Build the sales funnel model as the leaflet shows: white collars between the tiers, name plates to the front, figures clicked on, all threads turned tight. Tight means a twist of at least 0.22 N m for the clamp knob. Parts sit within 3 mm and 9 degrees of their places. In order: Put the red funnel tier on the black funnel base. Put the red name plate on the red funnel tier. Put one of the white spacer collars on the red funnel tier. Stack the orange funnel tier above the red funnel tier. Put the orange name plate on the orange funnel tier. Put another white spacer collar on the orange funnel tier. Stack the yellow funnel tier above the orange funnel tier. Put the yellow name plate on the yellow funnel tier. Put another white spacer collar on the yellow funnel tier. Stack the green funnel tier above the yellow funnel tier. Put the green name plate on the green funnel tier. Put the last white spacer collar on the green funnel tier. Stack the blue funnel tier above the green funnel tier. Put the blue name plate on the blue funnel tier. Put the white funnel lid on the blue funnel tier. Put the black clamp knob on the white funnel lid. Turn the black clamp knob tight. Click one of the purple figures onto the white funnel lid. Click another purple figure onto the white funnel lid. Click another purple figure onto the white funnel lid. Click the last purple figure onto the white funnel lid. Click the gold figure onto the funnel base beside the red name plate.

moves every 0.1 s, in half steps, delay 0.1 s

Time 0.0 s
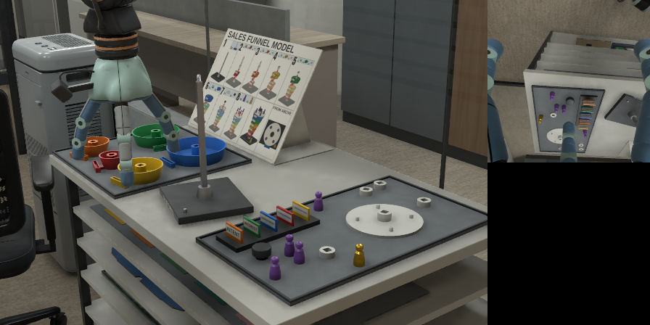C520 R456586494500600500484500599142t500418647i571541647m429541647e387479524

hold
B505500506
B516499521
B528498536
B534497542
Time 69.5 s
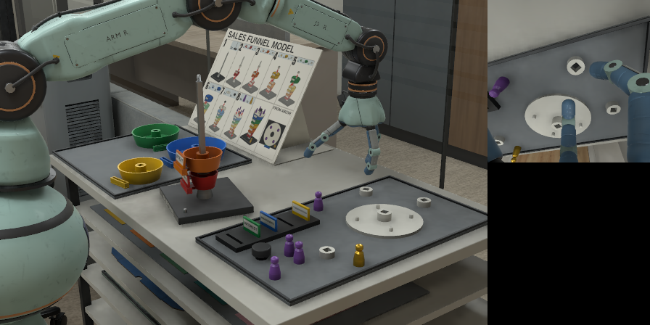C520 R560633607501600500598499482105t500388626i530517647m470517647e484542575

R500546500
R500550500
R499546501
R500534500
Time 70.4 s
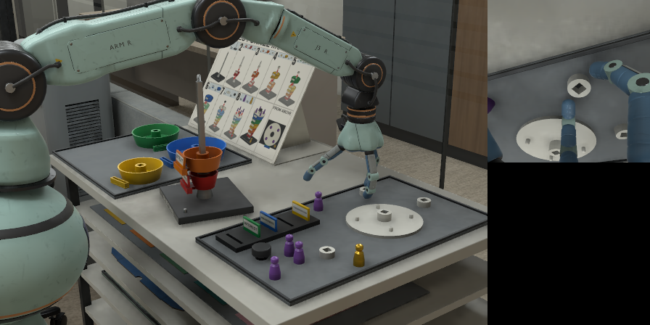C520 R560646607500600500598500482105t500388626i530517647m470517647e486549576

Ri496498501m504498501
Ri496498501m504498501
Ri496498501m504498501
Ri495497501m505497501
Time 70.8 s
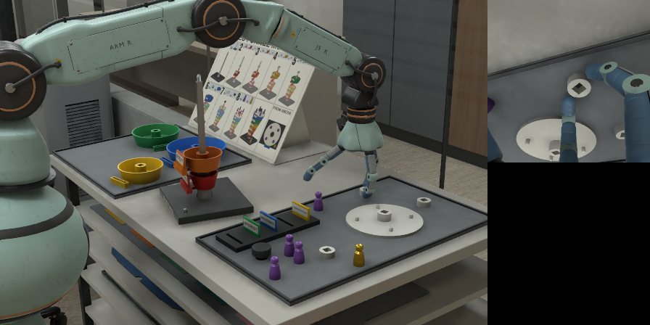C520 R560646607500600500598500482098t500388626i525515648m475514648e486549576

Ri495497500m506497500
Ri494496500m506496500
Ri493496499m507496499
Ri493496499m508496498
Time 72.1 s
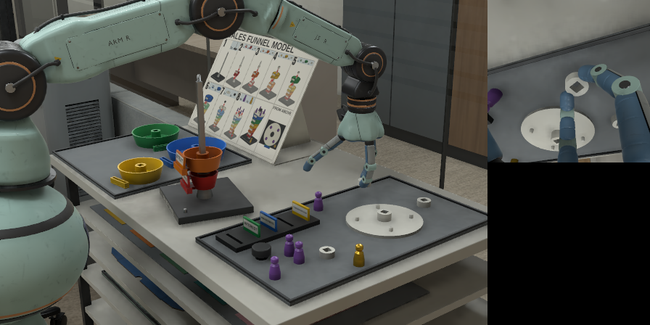C520 R558636607500600501598500480088t500388626i520509649m480509649e484540575

R452392497500518500500
R436392496499524501500
R425396496499526501500
R417402496499528501500
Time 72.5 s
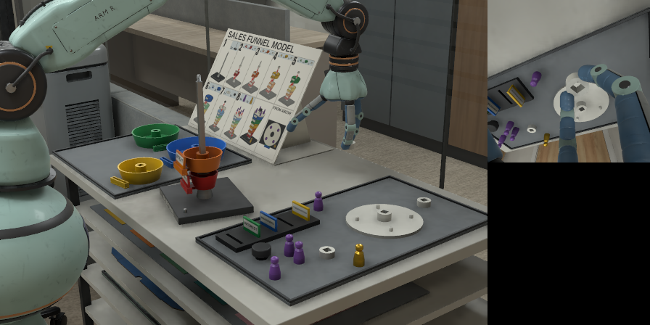C520 R546613606501600500593499464088t500388626i520509649m480509649e472516573

R409410495499528501500
R405416494500526503500
R400422494500526503500
R397424494499526501500
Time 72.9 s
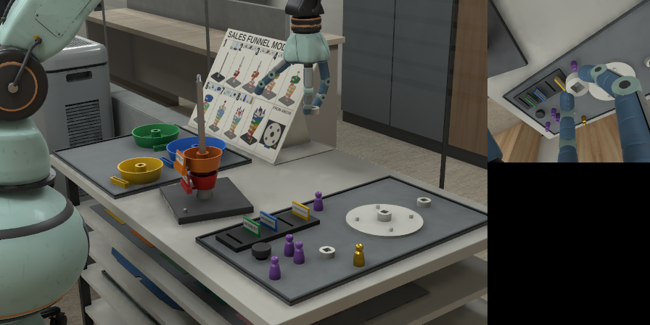C520 R525594605501600501584499446088t500388626i520509649m480509649e454495568

R397426494499526501500
R395428495500526503500
R391430494500528503500
R391438494500528503500
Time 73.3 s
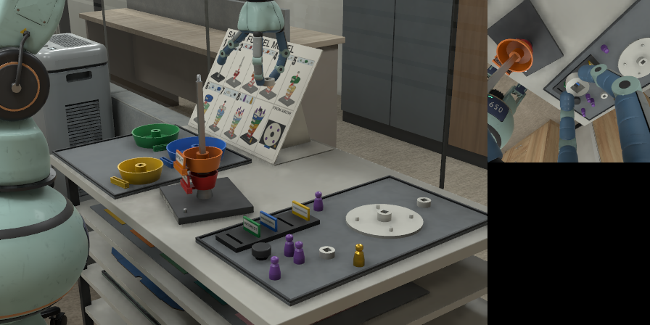C520 R503579603502600500572499431088t500388626i520509649m480509649e434481560

R390454495500526503500
R394470494499524501500
R414486494499520501500
R439494496500514503500
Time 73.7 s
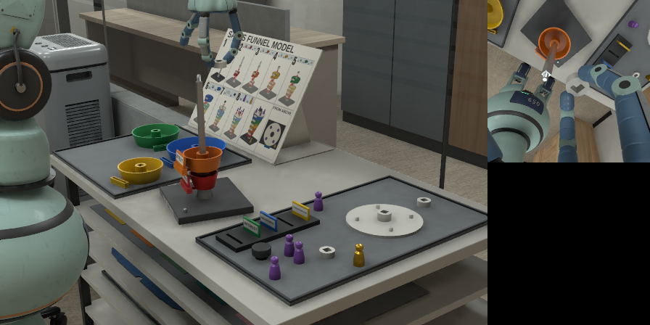C520 R481572602502600500559499419088t500388626i520509649m480509649e417475551

R469500500
R490500501
hold
hold
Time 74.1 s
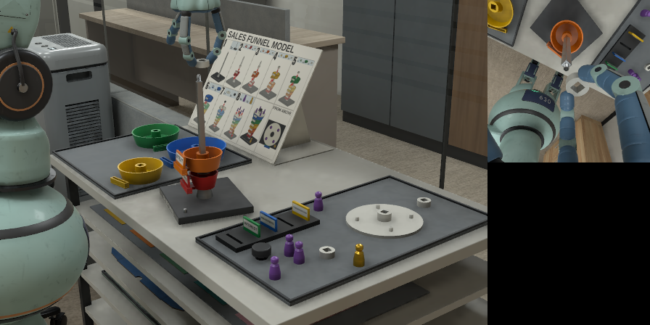C520 R477571602501600500557500418088t500388626i520509649m480509649e415474550

R492510511496500499500
R483522523494500497500
R487528518496500499500
R496528507
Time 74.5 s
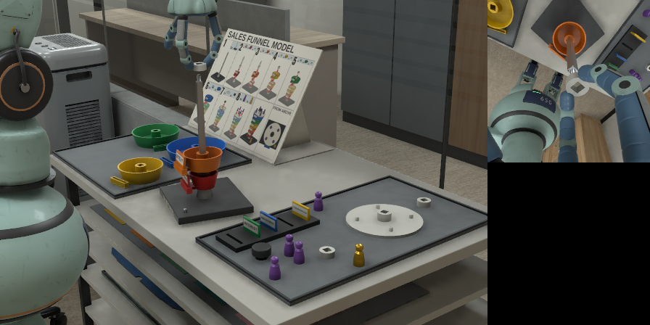C520 R475575605502600497556496418088t500388626i520509649m480509649e417475552

R500526500
R499524499
R500516500
R500512500
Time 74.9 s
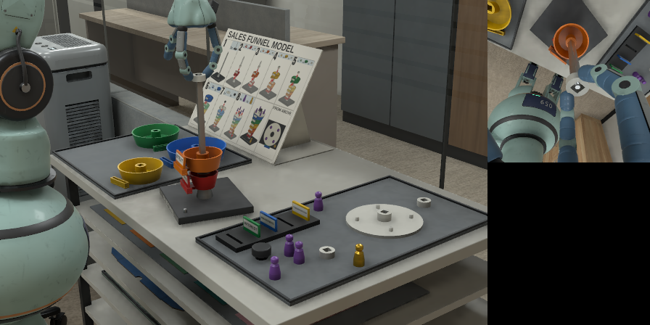C520 R475580605502600497556497418088t500388626i520509649m480509649e419476553

R500512500
R500510500
R500506500
hold
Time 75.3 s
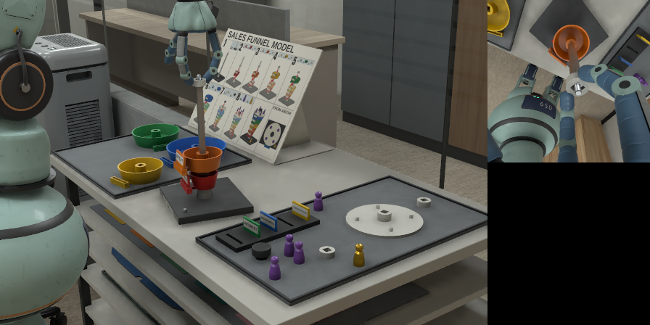C520 R475582605502600497556497418088t500388626i520509649m480509649e419476554

hold
hold
R499516501486500489500
R497532503470500479500
R496544507462500473500
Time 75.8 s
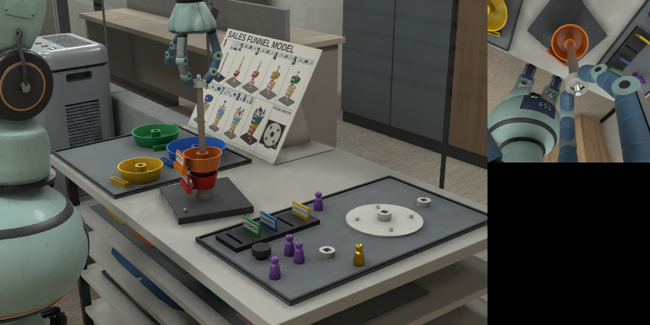C520 R474585604507599490556488418087t500388626i520509649m481508649e421477557

R496550507462500471500
R497564506469500475500
R499580501477500483500
R500592500489500492500
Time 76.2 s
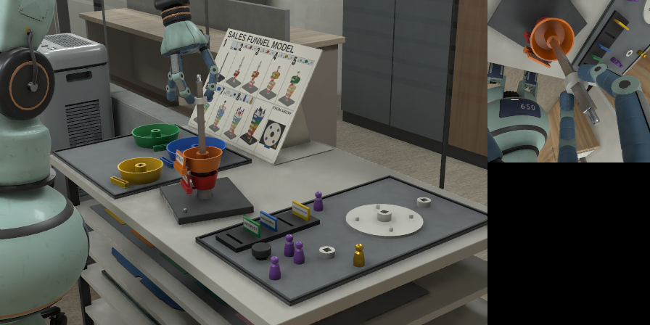C520 R474597605525591465551458425087t500388626i520509649m481508649e428483573

R500592500
R499580499
R500560500
R500542500
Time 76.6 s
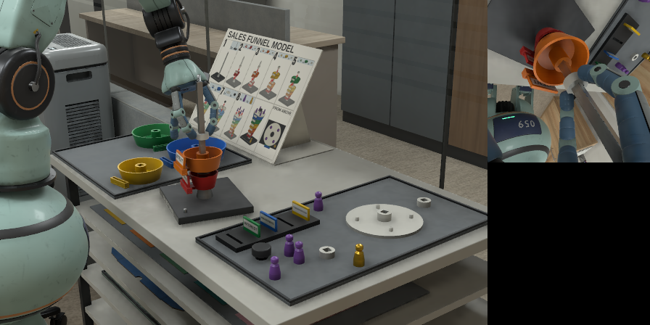C520 R474615605527589462550454426087t500388626i520509649m481508648e434490583

R499526499
R499512499
hold
hold
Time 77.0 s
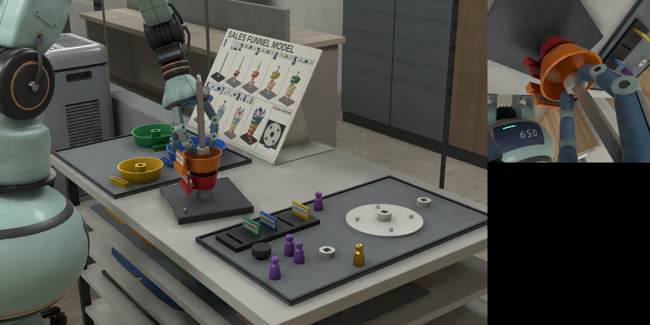C520 R474620605527589463550454426087t500388626i520509649m481509648e435492585

Ri506503500m495503500
Ri504503499m496502499
Ri504503499m496502499
Ri505503499m495503499
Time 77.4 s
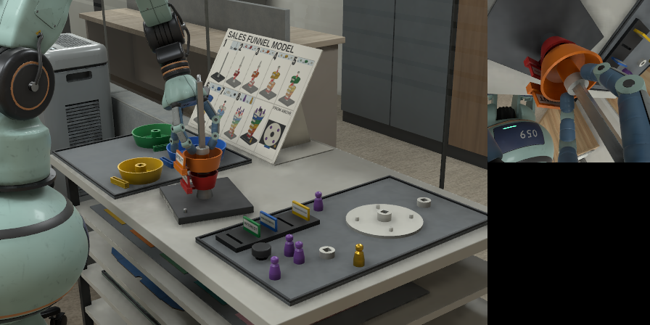C520 R474620605527589463550454426092t500388626i523511648m478510648e435492585

Ri505504500m495504500
Ri505504500m495505500
Ri503504500m496505500
Ri502502499m497503499
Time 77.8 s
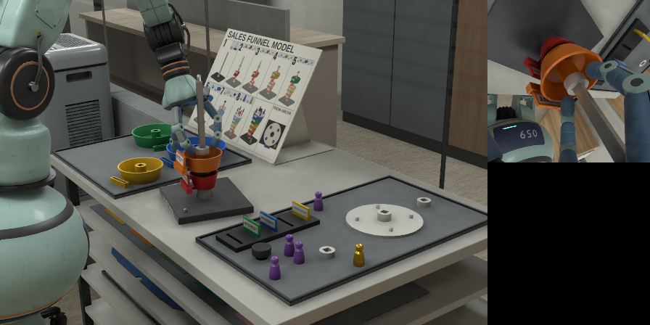C520 R474620605527589463550454426101t500388626i528515648m472515648e435492585

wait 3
Ri500501500
R500496503t500512509i523514500m477513500
R494476511t500537520i536521500m464521500
R483458526t500532518i534520499m466520499
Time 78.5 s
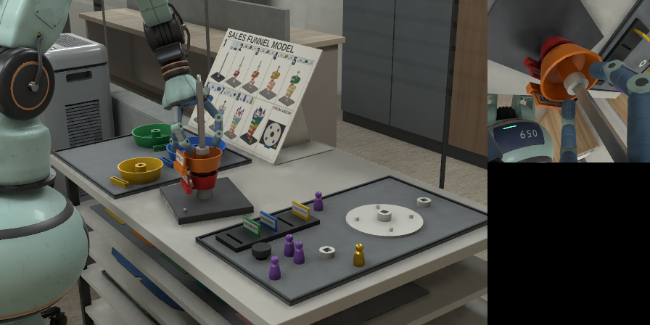C520 R474619605527589463550454426114t500394632i538522648m462522648e434491584

R461456551501498501500t500523510m479512498
R438470574503498503500t500507503
R421506583506494506500
R414542578509492508500
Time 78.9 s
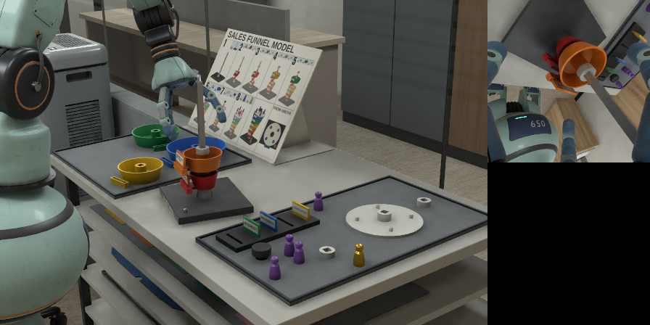C520 R464611618526590465551456426137t500423646i566538647m434538646e428490587

R410558574510490510500
R409560573510490510500
R411558570510490510500
R418556566510490510500
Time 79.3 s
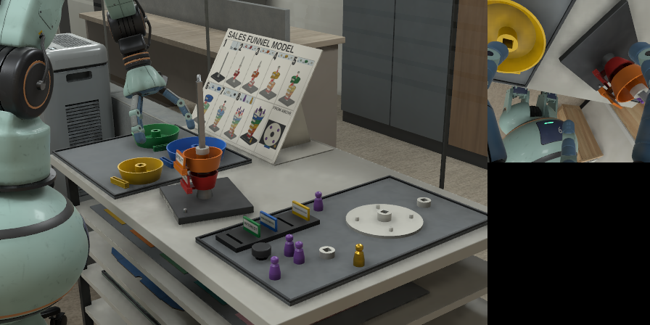C520 R444623634523593472559464428137t500423647i566538647m434538646e422497599

R437544553509492508500
R454532536507496507500
R477516517504498504500
R493506507
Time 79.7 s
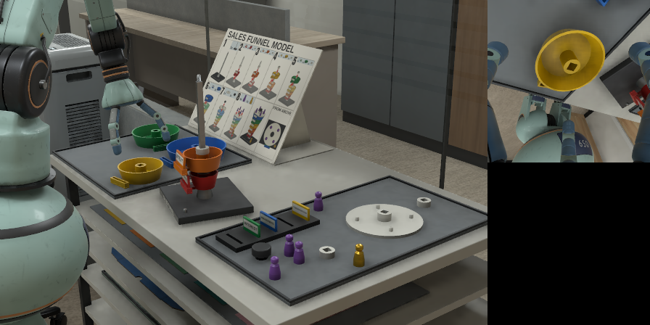C520 R432631644520595478564470429137t500423647i566538647m434538646e418502606

hold
hold
Rt500507500i502501500m499501500
Rt500520504
Rt500532505
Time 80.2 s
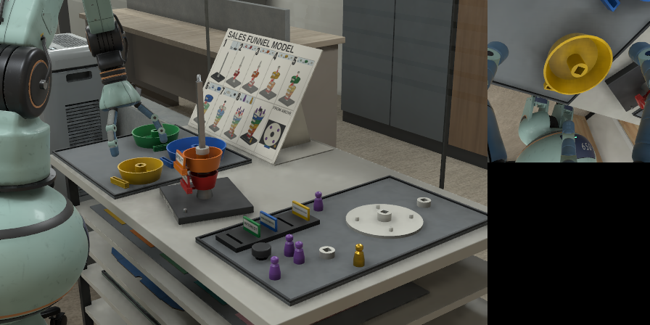C520 R431632644519596478565471429136t500427647i567539646m433538646e418502606

Rt500530502
Rt500520500
Rt500511498
Rt500509497
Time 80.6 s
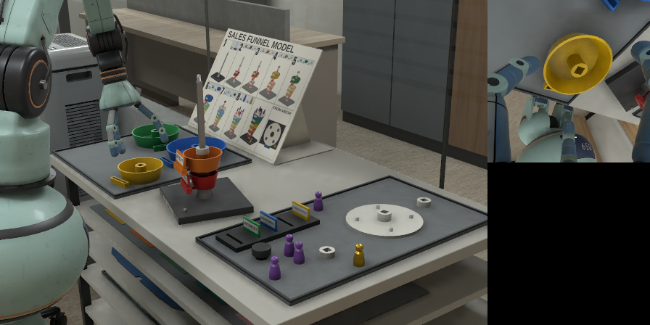C520 R431632644519596478565471429116t500459650i568540646m432539646e418502606

Rt500508496
Rt500506497
Rt500502499
hold
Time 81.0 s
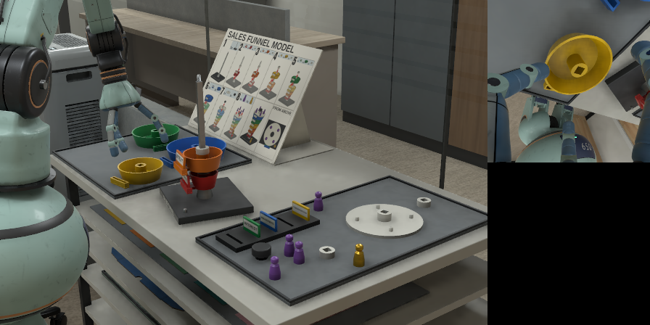C520 R431632644519596478565471429110t500468646i568540646m432539646e418502606

hold
R496520504501496499500t500501499
R492540509503492500500
R494546509t500501500
R499544501500496500500
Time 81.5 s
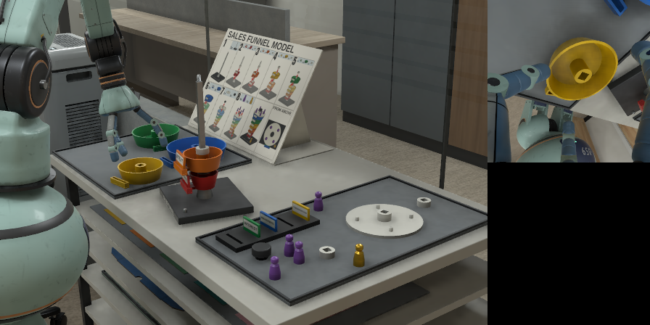C520 R430637645520596480567471431109t500469646i568540646m432539646e418506609

R506536494
R508526491t500499500
R506514494
hold
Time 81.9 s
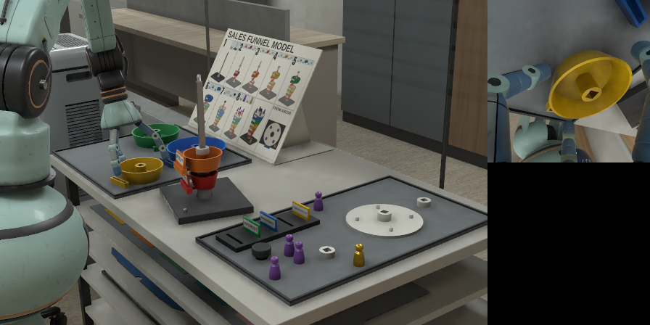C520 R432644644520596480568471432109t500469646i568540646m432539646e419510612

hold
Rt500508500i497498500m504498500
Ri495497501m506497501
Ri495497501m506497501
Ri495497501m506496501
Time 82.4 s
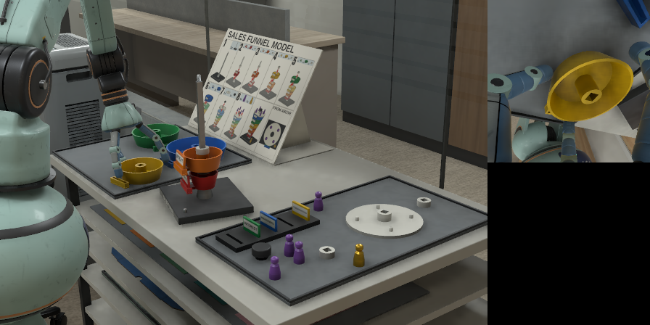C520 R432644645521596480568471432100t500475646i565538647m437537647e419510612

Ri495497500m505497500
Rt500499500m505497500
Ri496498500m504497500
Ri495497500m505497500
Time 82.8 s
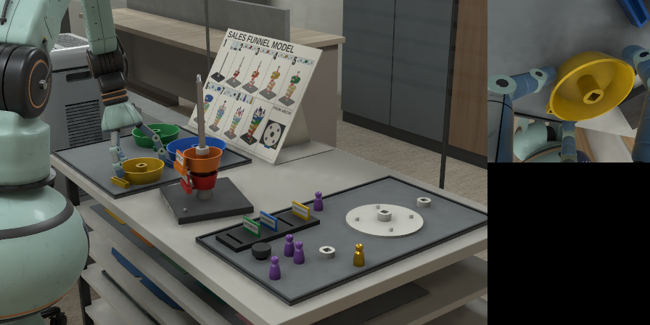C520 R432644645521596480568471432091t500475646i560535647m442533647e419510612

Rm506497500
Rt500501500m507498500
Rm508499500
Rt500503500m510499500
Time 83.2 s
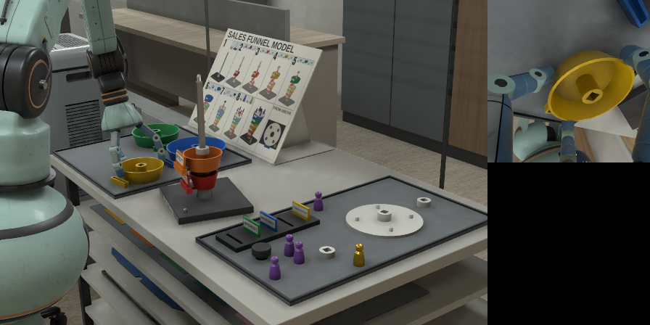C520 R432644645520596480568471432090t500475647i560533647m443531647e419510612

R500496500t500503500m511500500
R500474500
R501448499500502500500
R506418491500504500500
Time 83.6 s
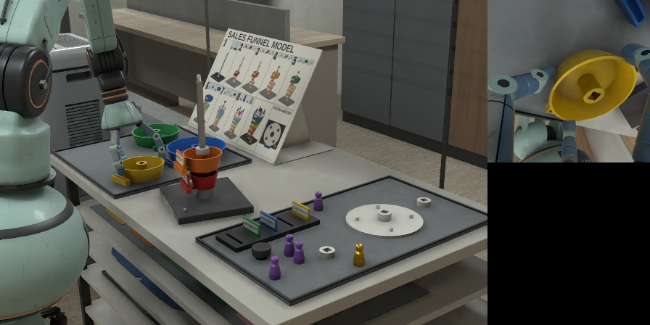C520 R432641645520596480568471432089t500476647i562533646m446533646e419506609

R513394484500508500500
R521384473500514500500
R529382464500518500500
R535384456499520501500
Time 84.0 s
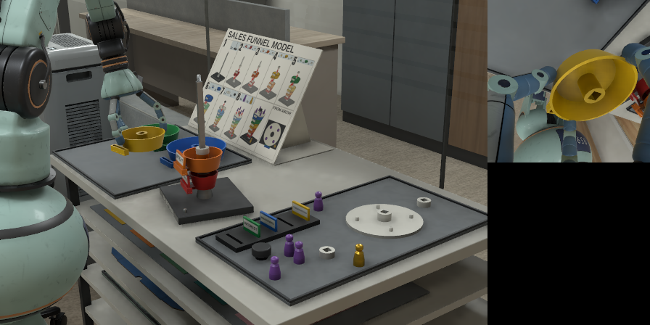C520 R435618640519596480562472427089t500476647i562533646m446533646e419491592

R539390452499520501500
R543394445497520500500
R548398440497520500500
R549400439497520500500
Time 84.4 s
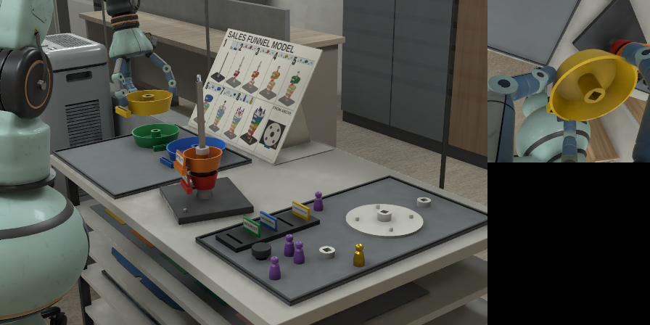C520 R444594629515596478551473418089t500476647i562533646m446533646e419481573

R550402437499520499500
R553414435499520499500
R555432433497518500500
R549458442496514499500
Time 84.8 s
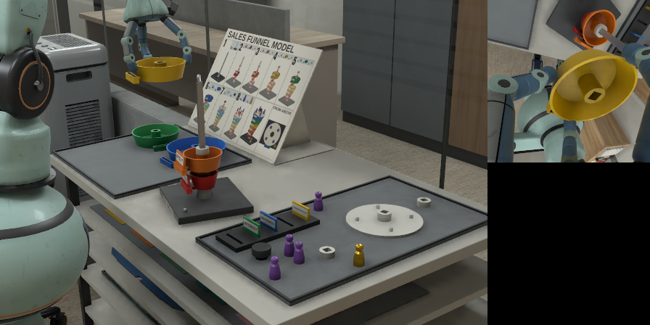C520 R455575615511596476539474412089t500476647i562533646m446533646e417476557

R538482456496510499500
R521496476
R507500493499502499500
hold
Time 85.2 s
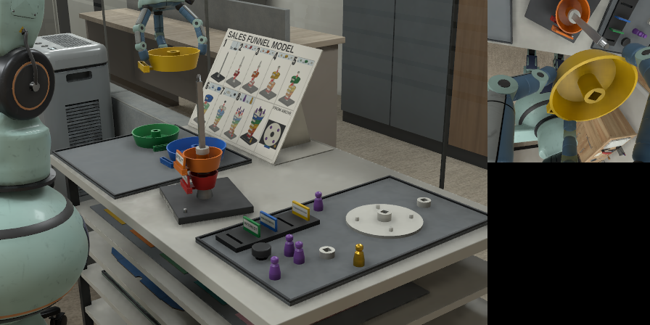C520 R461571607510596474533472410089t500476647i562533646m446533646e416475554

R500500500
R503500500
R523500503
R541502507503500500500
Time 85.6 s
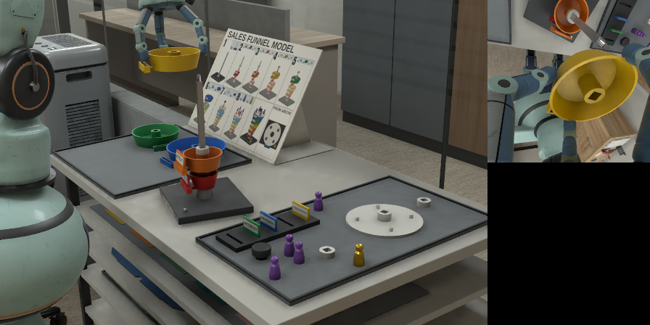C520 R462571608510596474533472410089t500476647i562533646m446533646e417475555

R552508510
R551512508503502500500
R534520505
R511526503501500499500
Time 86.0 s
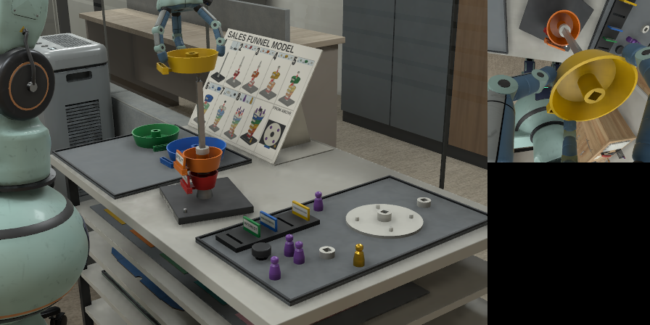C520 R472573609509597476532474409089t500476647i562533646m446533646e421477560

R500526500
R499522499
R500516500
R500512500
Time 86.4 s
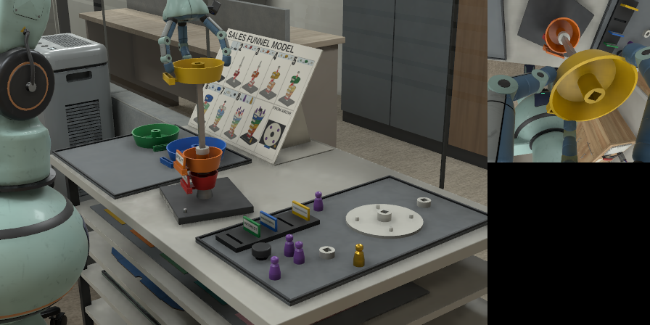C520 R473579609510597476532474409089t500476647i562533646m446533646e422478561

R500510500
R500508500
R500506500
hold
